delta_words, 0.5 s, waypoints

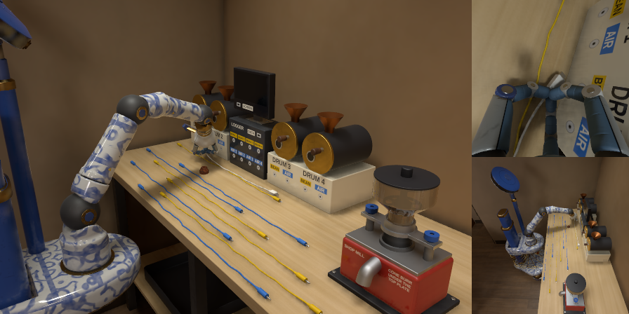R -130 572 1649, -2 79 61, 85 -31 42, 1, tips 0 -10 132, 6 3 130, -7 6 133. Base. Camera 599, 0 34 94, 100 1 0

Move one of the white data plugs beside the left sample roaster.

R left 39 down 12 away 60 tipaway 0 close 1t500507495i494497495m509493492 B500500500
